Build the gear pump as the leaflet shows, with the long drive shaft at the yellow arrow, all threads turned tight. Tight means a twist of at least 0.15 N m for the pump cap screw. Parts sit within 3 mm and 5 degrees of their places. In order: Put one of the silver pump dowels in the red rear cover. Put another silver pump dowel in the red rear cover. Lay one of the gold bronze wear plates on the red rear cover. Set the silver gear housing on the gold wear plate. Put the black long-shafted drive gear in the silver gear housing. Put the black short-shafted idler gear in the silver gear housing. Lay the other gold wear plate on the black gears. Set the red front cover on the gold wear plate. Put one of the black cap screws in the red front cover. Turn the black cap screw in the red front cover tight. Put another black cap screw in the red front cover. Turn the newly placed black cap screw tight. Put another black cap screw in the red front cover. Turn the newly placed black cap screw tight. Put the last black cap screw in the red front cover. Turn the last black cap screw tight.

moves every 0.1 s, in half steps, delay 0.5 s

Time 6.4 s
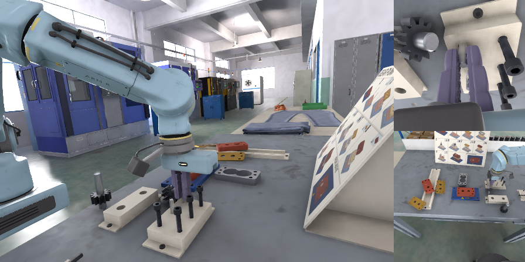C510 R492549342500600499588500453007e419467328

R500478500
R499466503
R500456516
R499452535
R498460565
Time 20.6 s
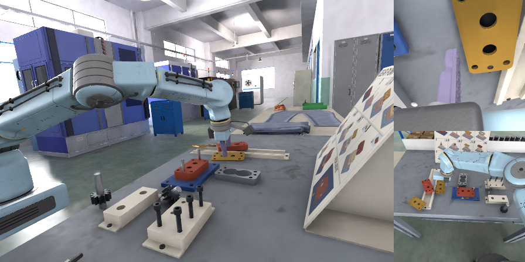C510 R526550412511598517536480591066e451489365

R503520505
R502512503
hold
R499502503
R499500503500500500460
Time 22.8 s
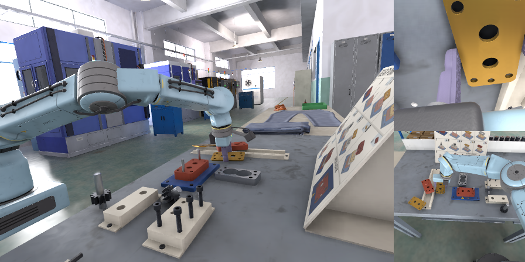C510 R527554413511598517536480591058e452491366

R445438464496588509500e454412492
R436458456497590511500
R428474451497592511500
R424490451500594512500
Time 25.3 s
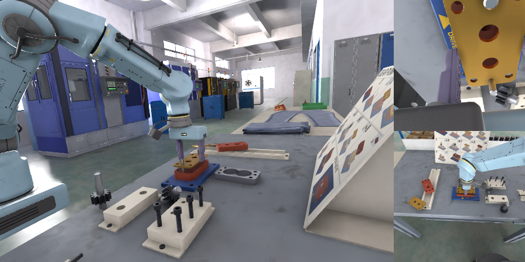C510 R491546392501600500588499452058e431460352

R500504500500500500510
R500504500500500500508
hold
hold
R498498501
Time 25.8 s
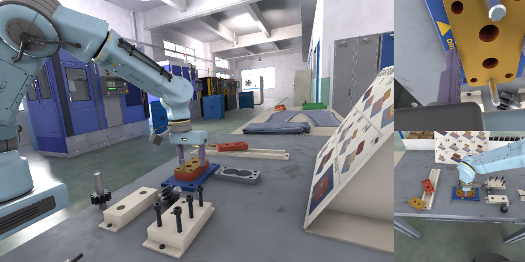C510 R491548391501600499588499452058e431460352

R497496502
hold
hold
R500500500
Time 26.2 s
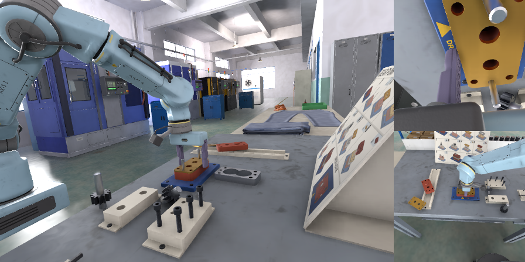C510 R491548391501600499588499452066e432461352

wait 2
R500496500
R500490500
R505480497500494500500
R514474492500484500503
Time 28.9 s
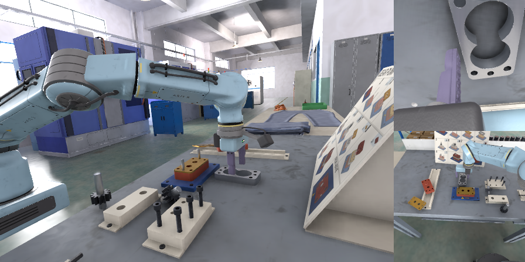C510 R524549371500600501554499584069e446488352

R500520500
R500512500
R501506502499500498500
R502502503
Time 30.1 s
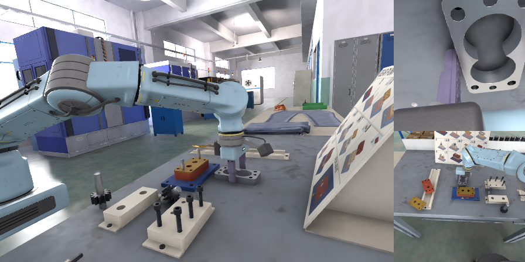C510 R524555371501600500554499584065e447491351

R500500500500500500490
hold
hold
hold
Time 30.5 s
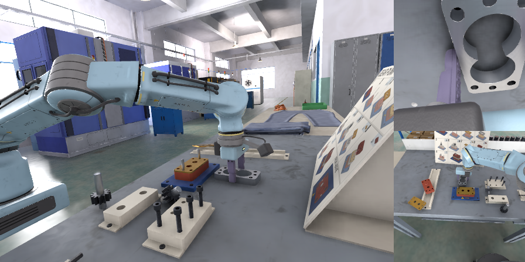C510 R524555371501600500554499584058e447491351

hold
R500494500
R500488500
R498470504500506500500
R492454507500516500500
R479434512502534499500
R469428518502552499500
R458428524502566499500
R452436529500574500500
R446450531500576500500
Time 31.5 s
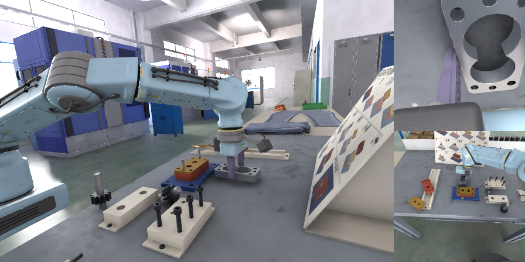C510 R523550372500600500559500581058e446487352

R442466535502574499500
R440480536502572499500e467450494
R438492537500570500500
R437502538500570500500
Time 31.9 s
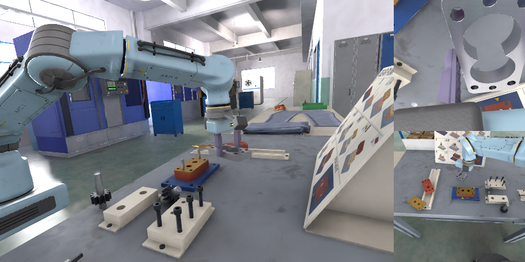C510 R515535377501600500589500545058e439474350

R443512533500562500500
R454520528500552500500
R473522518500534500500
R488516507500518500500
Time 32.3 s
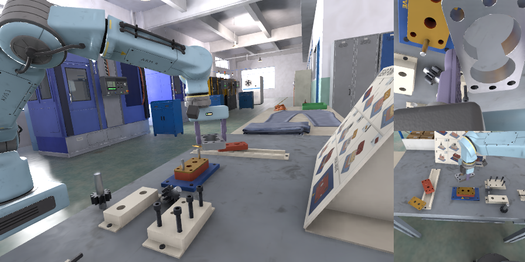C510 R502531385501600500600499492058e432464348

R497506502
R500500500
R500498500499500498500
hold
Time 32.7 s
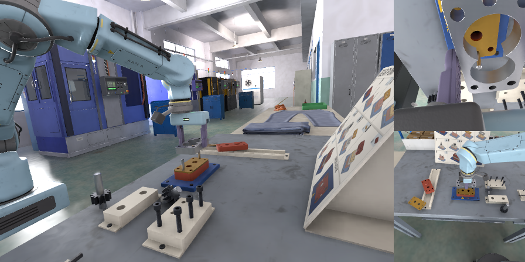C510 R491536391500600500589500454058e429460347

hold
R502498499
R502502499
R500506500499500498500
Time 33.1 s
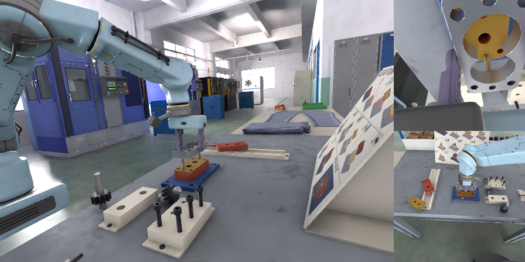C510 R491537391500600500588500452058e429461347

R500512500
R500520500
R500526500
R498528501
R498524501
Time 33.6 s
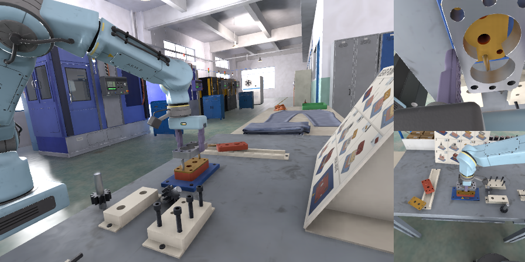C510 R491537391501600500588499452058e429461347

R500516500
R500506500
R500500500
hold
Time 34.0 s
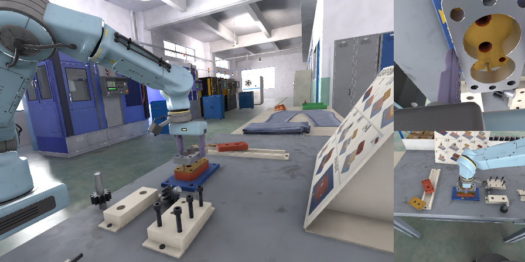C510 R491543391501600499588499452058e431464346

hold
R500502500500500500510
R500502500500500500508
hold
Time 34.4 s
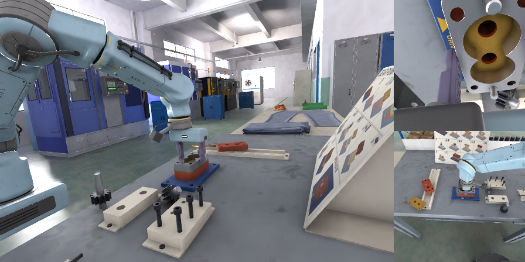C510 R491546391501600499588499452058e432465346

hold
hold
R497498502
hold
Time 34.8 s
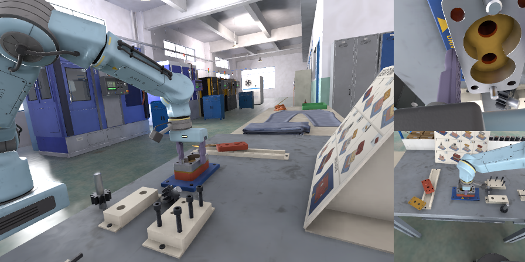C510 R491546391501600500588499452066e432465346

hold
hold
R500496500
R500488500
R497472499
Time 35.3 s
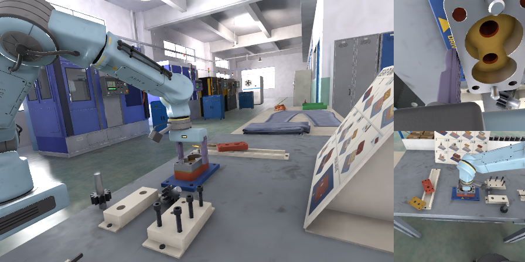C510 R491546392501600499588499452066e432465346

R493460495500502500460
R476454482500506500460
R454454464500508500460
R429464444500512500466
R411478429501514502500
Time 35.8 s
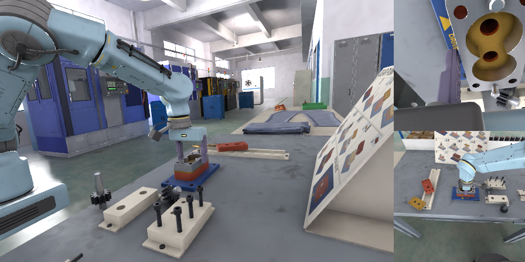C510 R491543392501600499588499452066e431463346

R400488421501516502500
R397492420500518500500
R397494420500516500500
R400496421501516502500
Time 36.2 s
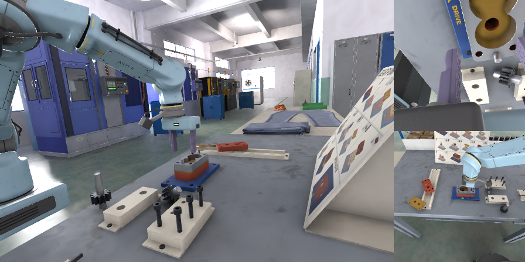C510 R484534386501600499586498448039e419455341

R416502433501514502500
R438508452501510502500
R464512472500506500500
R484510488e489492504
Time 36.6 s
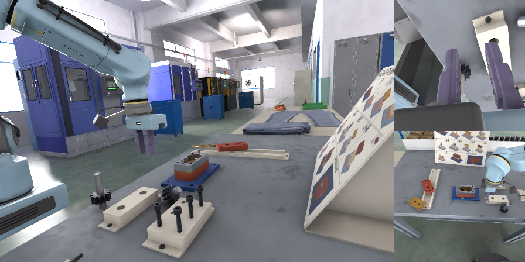C510 R462532369501600499578498438024e396445331

R495506496e499492510
hold
hold
hold
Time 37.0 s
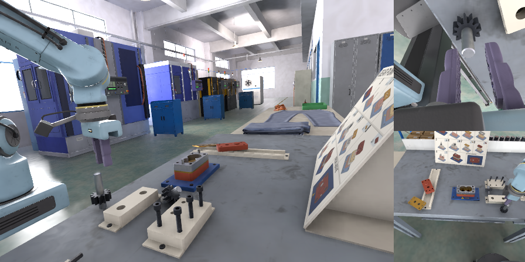C510 R445533357500600499572499431024e381442327

R500506500
R500514500
R500528500
R500534500
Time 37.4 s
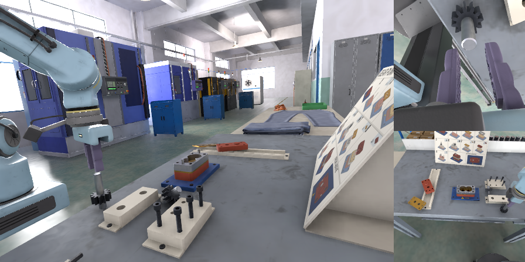C510 R444534356501600499572499431024e381441328

R500528500
R502516499
hold
R502500496
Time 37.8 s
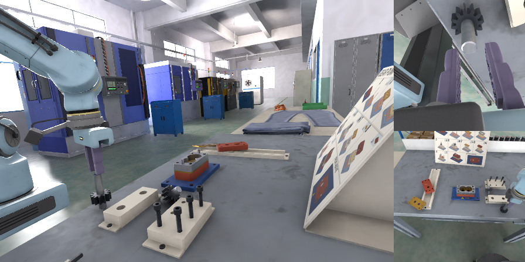C510 R444538356500600499572499431024e383442327

R502500496500500500476
hold
hold
hold
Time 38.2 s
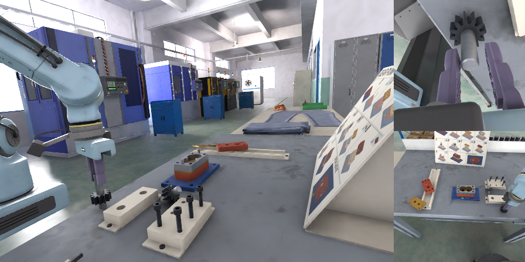C510 R444542355501600499572499431024e385444325

hold
hold
R500494500
R500488500
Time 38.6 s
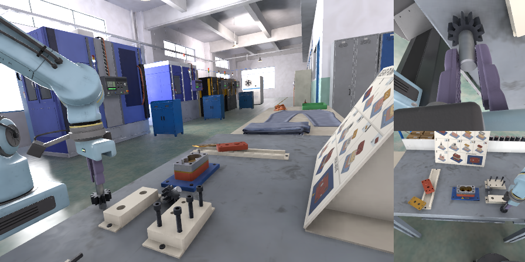C510 R444542355500600499572499431015e385445325

R501474502
R504460502
R516450512
R534448524
R561456543
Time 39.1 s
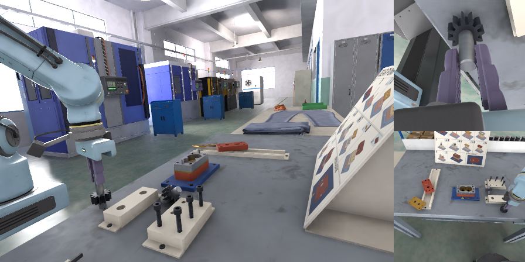C510 R444541355500600499572499431015e385444326

R584464558
R600476570
R604482574
R604484574
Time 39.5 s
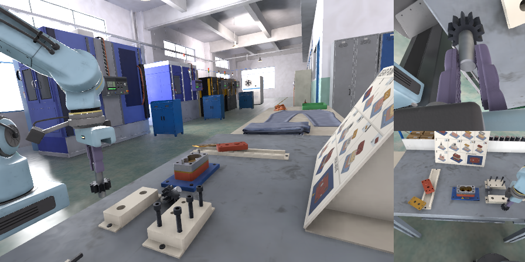C510 R447532357500600499572499431015e383441329

R602484573
R598486571
R592490565
R577502555500498500500
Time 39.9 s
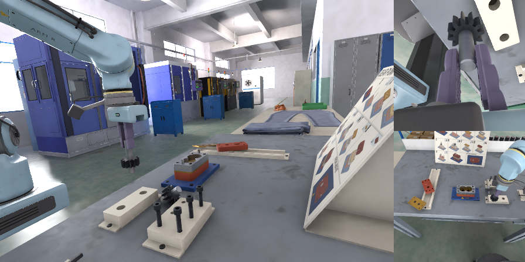C510 R466525370500600500572500431015e402444337

R557518539
R531532519499500498500
R511538507
R501530502
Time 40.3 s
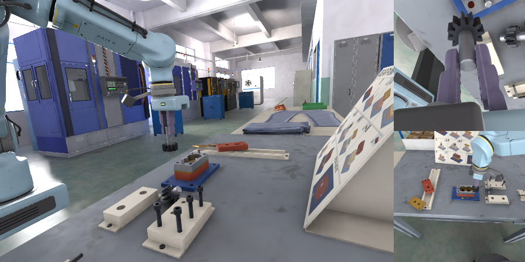C510 R488522386500600500572500431015e422452349

R500516500
R500506500
hold
hold
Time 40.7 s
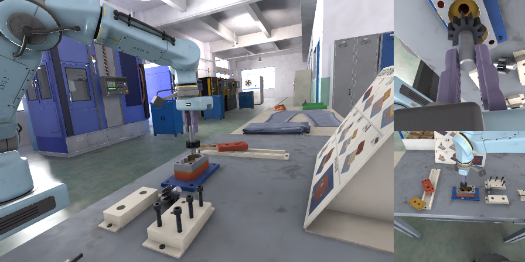C510 R498527393500600500572500431015e431458353

R498500501
R498502501
R498506501
R498510501
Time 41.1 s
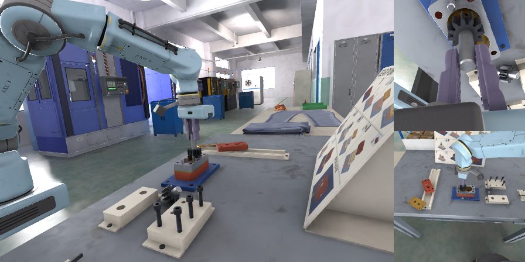C510 R499530393501600500572499431015e431459353

R498512501
R499514498
R500516500
R500518500
R500512500
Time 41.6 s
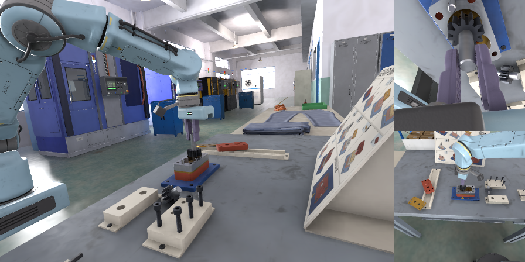C510 R498531393501600500572499431015e432460353

R500506500
hold
R500502500
hold
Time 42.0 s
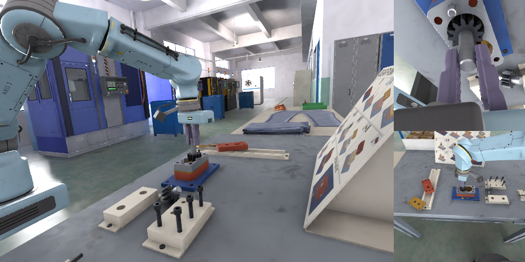C510 R498535393501600500572499431015e433462352

hold
R500504500500500500510
R500504500500500500507
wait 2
R498498501
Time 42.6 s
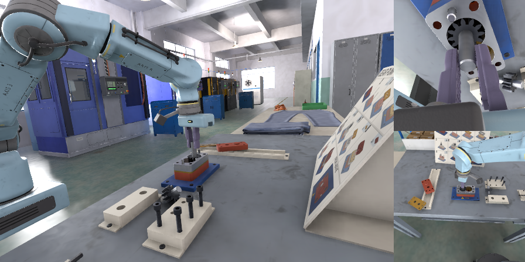C510 R498536393501600500572499431015e433462352

R497496502
hold
hold
hold
R500496500
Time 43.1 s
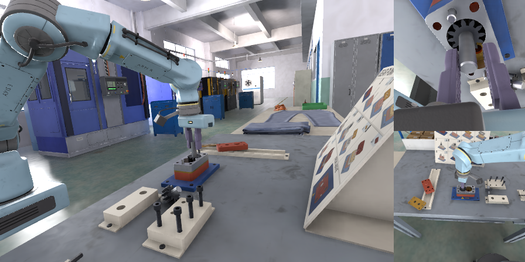C510 R498536393501600500572499431022e433462352

R500490500
R500480500
R499470498500502500505
R498466488498510501500
R498468471498520504500
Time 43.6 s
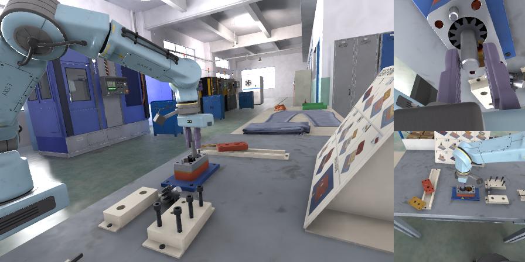C510 R498536393501600500572499431022e433462352

R494486446496538509500
R492504422492558514500
R489520400492574518500
R488528390493582520500
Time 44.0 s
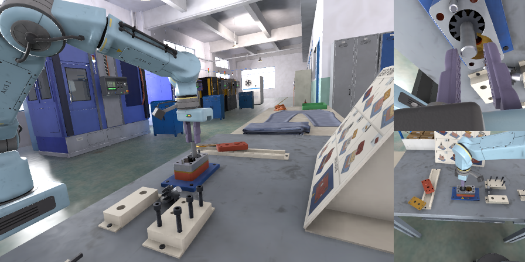C510 R497530392501600499570499429027e431459353

R488534390496582521500e501538453
R489538403497576520500e504546450
R490540425500560516500e504546454
R491536448500544512500e501544458
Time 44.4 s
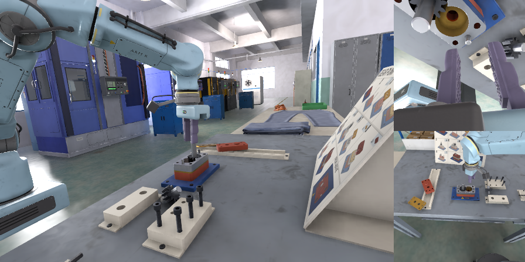C510 R496530377490599497536501407027e429459349

R494526473499526507500e500532472
R497516490500510504500
R497508499
R500504500500500500500
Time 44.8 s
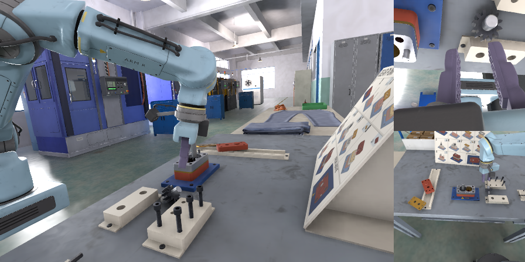C510 R493539354476597507477501403027e429467339

R500500500
hold
R500500500
R498506501
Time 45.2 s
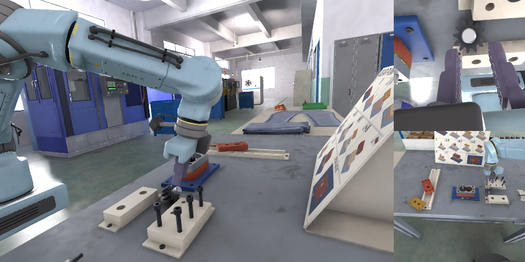C510 R492542352473596509469500405027e429472335

R497514502
R494526501
R489534501
R492528502
R497514502
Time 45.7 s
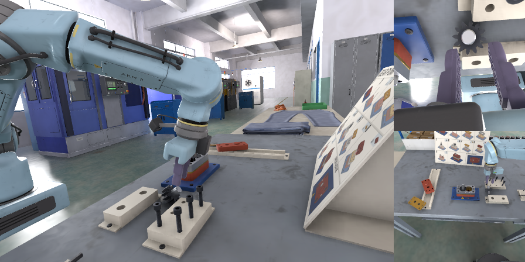C510 R492542352474596509469500405027e429472335

R497506499
R497502495
hold
hold
